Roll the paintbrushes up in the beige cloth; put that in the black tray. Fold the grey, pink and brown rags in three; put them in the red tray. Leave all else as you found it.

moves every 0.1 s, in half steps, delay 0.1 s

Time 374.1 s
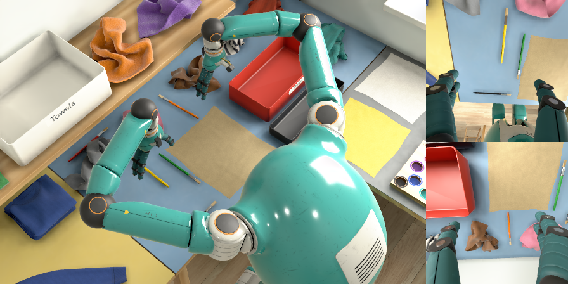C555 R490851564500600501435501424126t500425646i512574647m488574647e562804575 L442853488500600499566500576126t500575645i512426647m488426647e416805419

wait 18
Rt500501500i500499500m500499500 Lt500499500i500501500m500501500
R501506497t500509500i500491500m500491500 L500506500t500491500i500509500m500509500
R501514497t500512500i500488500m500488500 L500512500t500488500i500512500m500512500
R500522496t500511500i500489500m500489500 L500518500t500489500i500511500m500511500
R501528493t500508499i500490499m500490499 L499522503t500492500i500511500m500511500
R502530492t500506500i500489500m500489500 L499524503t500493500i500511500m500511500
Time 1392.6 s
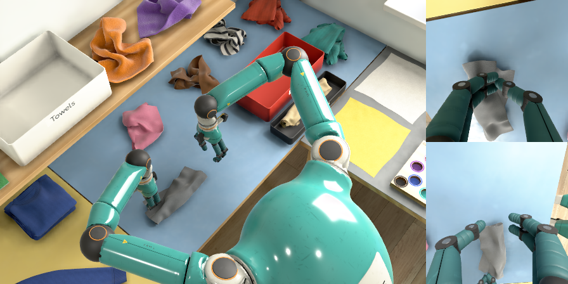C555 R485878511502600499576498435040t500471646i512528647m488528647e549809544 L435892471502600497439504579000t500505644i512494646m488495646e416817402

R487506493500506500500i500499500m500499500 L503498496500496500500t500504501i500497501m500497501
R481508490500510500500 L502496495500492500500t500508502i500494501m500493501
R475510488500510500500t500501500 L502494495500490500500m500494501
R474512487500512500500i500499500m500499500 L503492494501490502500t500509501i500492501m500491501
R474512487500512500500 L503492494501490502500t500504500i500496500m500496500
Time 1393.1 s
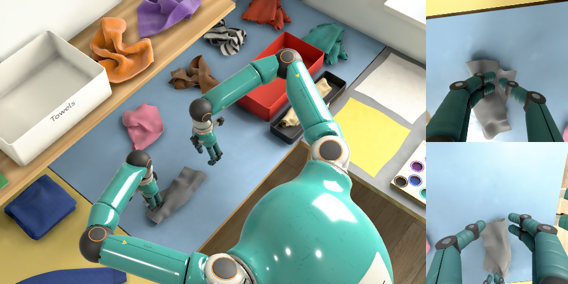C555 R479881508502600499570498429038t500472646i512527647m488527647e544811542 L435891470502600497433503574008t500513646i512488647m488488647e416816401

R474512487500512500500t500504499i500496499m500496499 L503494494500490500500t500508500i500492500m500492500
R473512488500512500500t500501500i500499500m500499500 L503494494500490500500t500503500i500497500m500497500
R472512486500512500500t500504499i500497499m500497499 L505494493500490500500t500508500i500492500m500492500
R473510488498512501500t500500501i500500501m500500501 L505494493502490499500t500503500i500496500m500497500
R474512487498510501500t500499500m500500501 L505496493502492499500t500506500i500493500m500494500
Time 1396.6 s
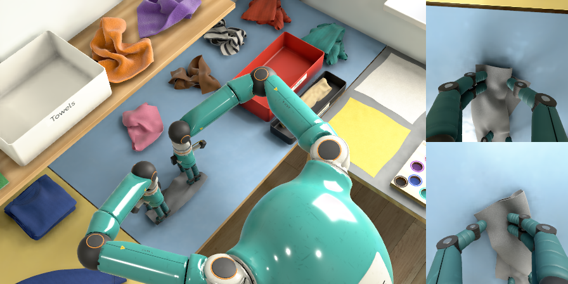C555 R464897501501600498559498419035t500473645i512525646m488526646e527821535 L438897465502600499424502565034t500526646i512475647m488475647e414819397

hold
hold
R500504500 L500504500
Rm500499500
hold
Ri500500501
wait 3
Lm500499500
hold
Ri500501500m500500501
Rt500500501
Li500501500
hold
Rm500499500
Rt500502500i500498500m500498500 Lt500498499m500501500
Lt500495498i500503499m500503499
Rt500502499m500497499 L500504500t500492498i500506499m500505499
Rt500507498i500496499m500494498 Lt500490497i500508498m500507498
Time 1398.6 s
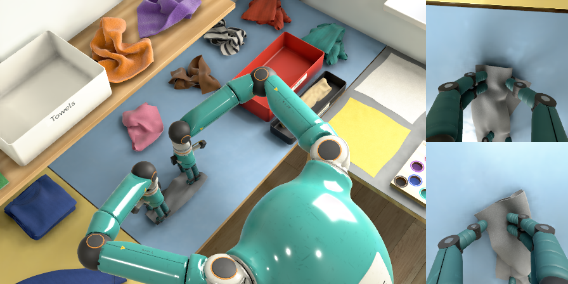C555 R464897501501600499559498419032t500475646i512524647m488525647e527821535 L438897465502600499424502565027t500521644i512477646m488478646e414819397

Rt500510497i500493498m500492498 L498504501t500492498i500507498m500507499
R500502500t500511497i500492498m500491498 Lt500494499i500506499
R500502500t500508497i500493498m500493498 Lt500496499i500505499m500505499
R500502500t500506499i500495499m500494499 L500504500t500497500m500503500
R500504500i500496499 L500504500499500498500i500503500m500503500
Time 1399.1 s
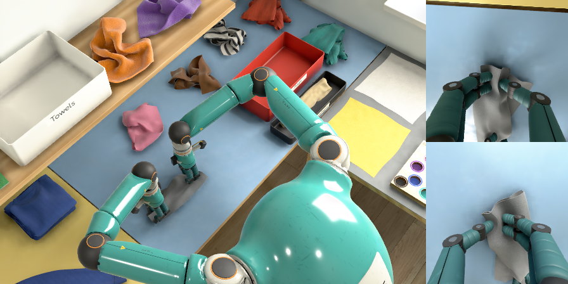C555 R464897501501600498559498419010t500487642i512515644m488515644e527821535 L438898465502600499424502565010t500512642i512485644m488485644e414819397

Ri500498500m500497500 Lt500499501
R500504500499500498500t500502500i500498500m500497500 Lt500498500i500503500m500503500
Rt500501500m500498500
Rt500502500i500498500m500497500 Lt500496499i500504500m500504500
Rm500498500 Li500503500
Rt500503500i500497500m500497500 Lt500496499i500504499m500505499
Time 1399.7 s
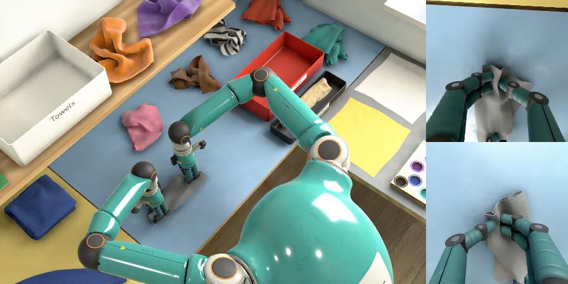C555 R464897501502600498559497419005t500490643i512513645m488511645e527821535 L438898465503600498424503565006t500511643i512487645m488486645e414819397

Rt500504499i500496499m500496499 Lt500496499i500504499m500505499
Rt500504499i500496499m500496499 Lt500495499i500505499m500506499
Rt500504499i500496499m500496499
Rt500504499 Lt500495498
R500504500497500499500t500504499i500497500m500497500 Lt500494498i500506498m500506498
Ri500496500 L497504499498500501500
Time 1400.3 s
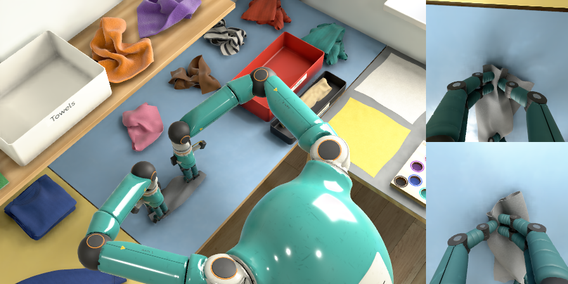C555 R464897501502600497559497419000t500492643i512509644m488508644e527822535 L438898465503600498424503565004t500509643i512488645m488488645e414819397

Rt500504498i500496499m500497499
Rt500505498i500496499m500497499
Ri500496499m500497499
hold
Rm500497499 L498504501499500498500
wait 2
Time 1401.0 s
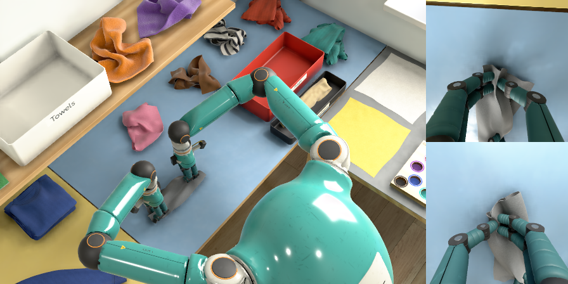C555 R464897501502600497559496419000t500493643i512509645m488507644e527822535 L438898465503600497424504565003t500509643i512488645m488489645e414820398

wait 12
R501500502500498500500 L499500498
R501494502500496500500 L499494498
R500488500500492500500 L498488501i500506498m500505499
R500482500500492500500 L498484501501500502500t500495498m500505499
R502478499500492500500t500505499i500496499m500497499 L498480501
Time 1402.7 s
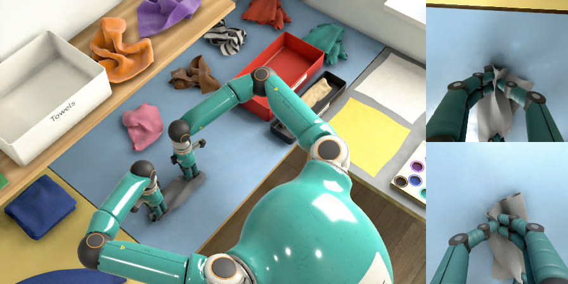C555 R464896501502600497562496422000t500494642i512508645m488507644e527821536 L438896465503600497424504565002t500508643i512489645m488489645e414818397

R504478498500492500500 L500480500i500506498m500505498
R504480498500490500500m500496499 L502480499
R505480497500492500500t500505498i500496498m500495499 L504480498
R507480496500492500500 L504480498t500494498m500505498
R507482496500492500500i500495498 L504482498
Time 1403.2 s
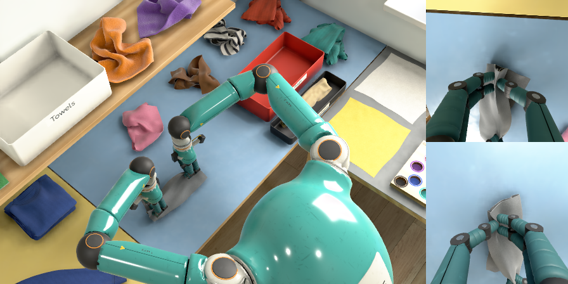C555 R465890501502600497568496426000t500494643i512507645m488507645e528818536 L438890464502600498424503565001t500508643i512489645m488490645e414816396

R506482494500494500500m500495498 L504482498
R508480493500494500500 L503480496
R509480495500494500500 L503480496m500506498
R507482496502494499500 L504482498i500507498
R506482494501492497500 L504482498
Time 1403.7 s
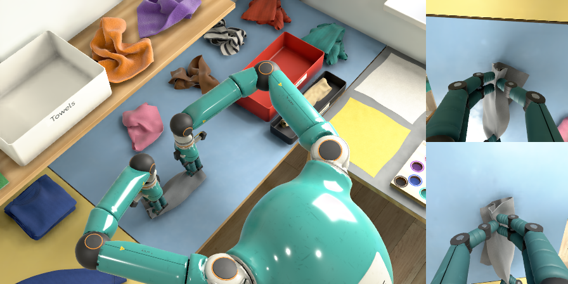C555 R467885499502600498572497431000t500494643i512507645m488506645e529815537 L439885464502600498424503565001t500508643i512489646m488490645e415813395

R506482494499492498500 L503482496
R506486494 L503484496t500493497
R505490497500496500500 L502490499
R502494499 L500496500
hold
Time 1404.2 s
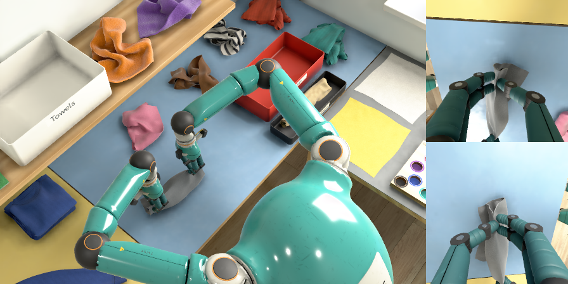C555 R468881498503600498576496435000t500494643i512507645m488506645e530813537 L440881463502600498424503565001t500508644i512489646m488490645e415812395

L500500500
hold
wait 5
R498490501 L496488502
R497476504 L496476505
R494460506 L492460507
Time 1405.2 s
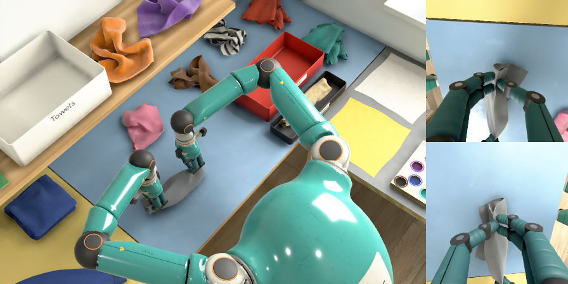C555 R468878498503600498576496435000t500494643i512507645m488506645e530812536 L439879464503600498424503565001t500508644i512489646m488490645e415811395

R495452507 L490452508500502500500
R493448508499500503500 L489446508
R493448508 L489448508e507472505
R490448510 L486448512
R485450510 L483450514
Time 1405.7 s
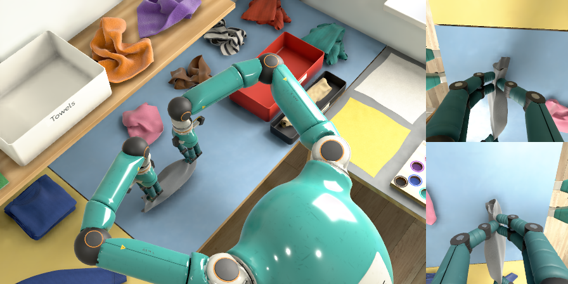C555 R466863501502600497576497435000t500494643i512507645m488506645e531806536 L436864467503600498425503566001t500508644i512489646m488490645e416804395

R481454515 L482454517
R478454519 L479454520
R477456520 L478456521
R475456521 L475454521
R476456522 L475456521
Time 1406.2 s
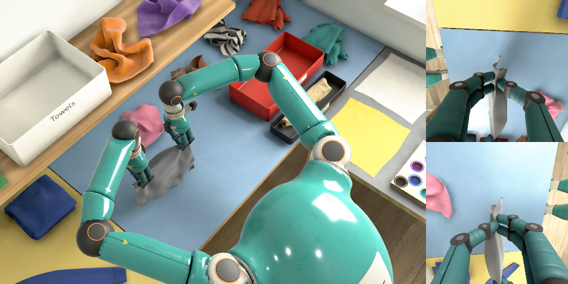C555 R460852506502600497576497435000t500494643i512507645m488506645e528801532 L430852471503600498425503566001t500508644i512489646m488490645e418800399

R477456520 L477458520
R480466518t500506497 L482464517
R486476512 L486476512
R492488507 L492488507
Rt500506498
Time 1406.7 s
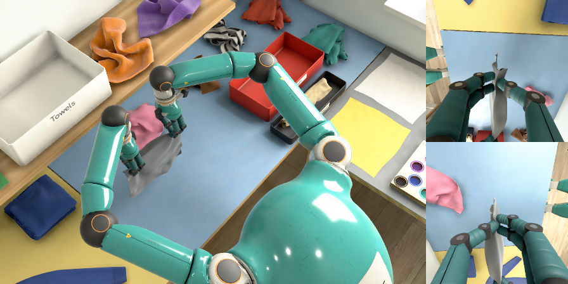C555 R456844510502600497576496435000t500494643i512507645m488506645e525798529 L426845475503600498425504566001t500508644i512489646m488490645e420798403

R500500500
hold
Ri500495498m500495498
Rm500494498
hold
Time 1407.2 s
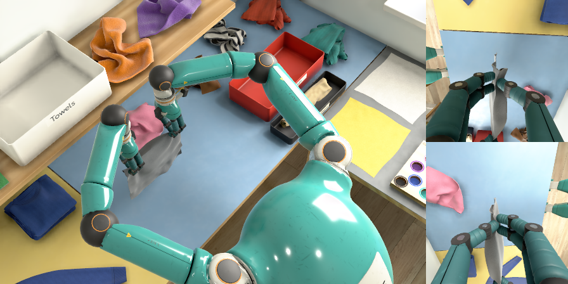C555 R456844510502600498576497435000t500495643i512507645m488507645e525798529 L426844475502600498425503566001t500508644i512489646m488490645e420797403

Rt500506497
hold
hold
hold
hold
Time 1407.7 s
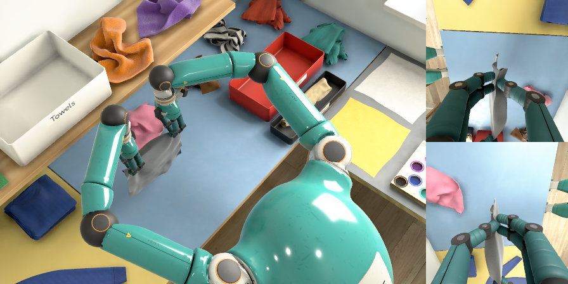C555 R456844510502600498576497435000t500495643i512507645m488506645e525798529 L426845475502600498425503566001t500508644i512489646m488490645e420797403

R502500499 L502500499
R506502494 L506502494
R514504488e509494504 L514504488
R522508481e515492507 L522508481
R530510475 L530510475
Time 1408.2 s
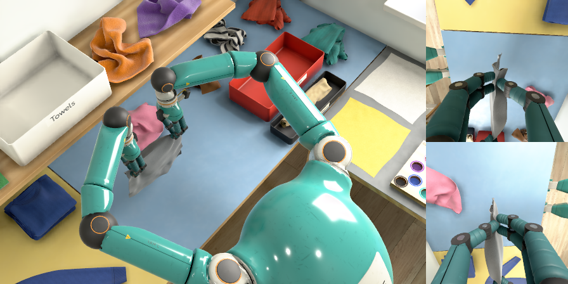C555 R458845507502600498576497435000t500495643i512507645m488506645e527797530 L428846473502600498425503566001t500508644i512489646m488490645e420798401

R532510471 L533510473
R533512473 L530512472500498500500e496494477
R531510474 L531512474
R531510474 L533512473
R531512474 L531512474
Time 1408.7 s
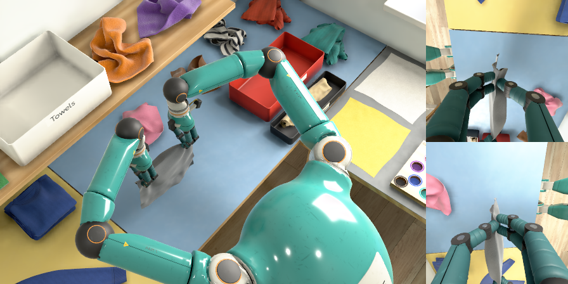C555 R467848500502600498576497435000t500495643i512507645m488506645e532797533 L437849465502600498424503565001t500508644i512489646m488490645e418797394

R531514474 L529514473
R531516474 L530516472
R530518475501500497500 L530518475
R526520477 L527518478
R522520481 L522520481
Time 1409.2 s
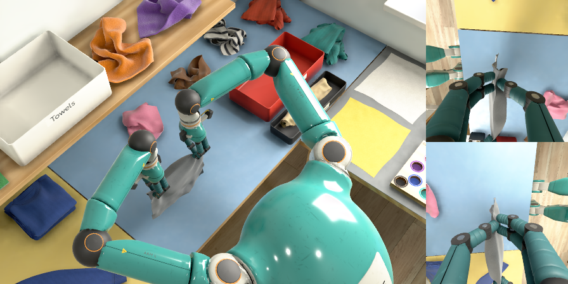C555 R475853493503600498576497435000t500495643i512507645m488506645e535798535 L445853459502600498424503565001t500508644i512489646m488490645e417798390

R513524491 L512524489
R502528499 L502528499
R490532508 L490532508
R483534514 L483534514
R478534519 L478534519
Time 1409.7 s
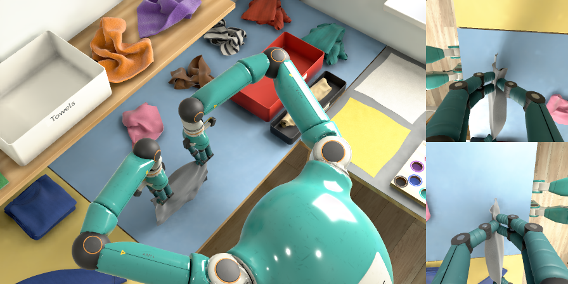C555 R475860493503600498576496435000t500495643i512507645m488506645e534802536 L445861459502600498424503565001t500508644i512489646m488490645e416802390

R477532520 L477532520
R477530520 L477530520
R477530520 L476528522e500508512
R476530522 L476530522
R476528522 L475528521
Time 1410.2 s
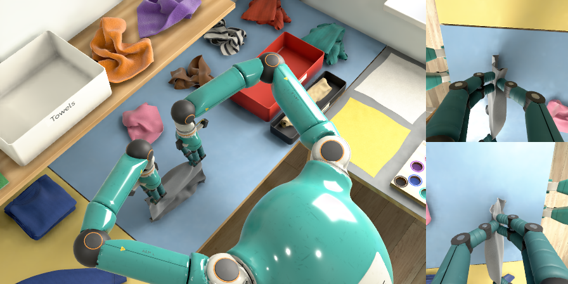C555 R468869499503600498576496435000t500495643i512507645m488506645e531807536 L439869464502600498424503565001t500508644i512489646m488490645e416805394

R475530521 L475530521
R475528521 L475528521
R475528521 L478530521
R475530521 L476528522
R475530521 L475528521
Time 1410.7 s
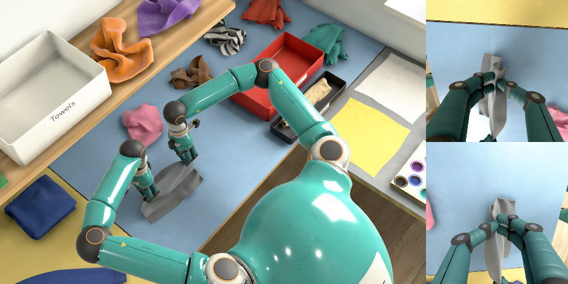C555 R462877504503600498576496435000t500495643i512507645m488506645e527812535 L432877470502600498424503565001t500508644i512489646m488490645e416810399

R477528520 L475530521
R477528520499502503500 L475528521
R476528522e485512493 L477528520
R476530522500500500500 L477530520
R475528521 L476530522
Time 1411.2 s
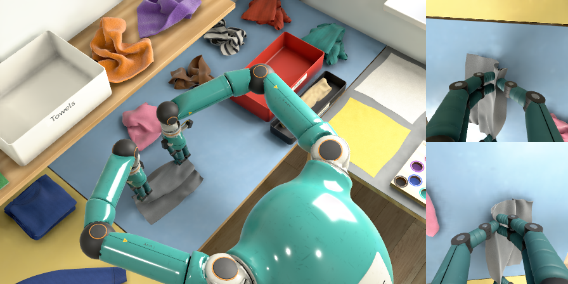C555 R455884510503600497575496434000t500495643i512507645m488506645e524817533 L425885476503600498424503565001t500508644i512489646m488490645e416815403

R475530521 L474528523
R476528522 L476526522
R474526523 L473524522
R473522522 L473524522
R478518519 L478520519
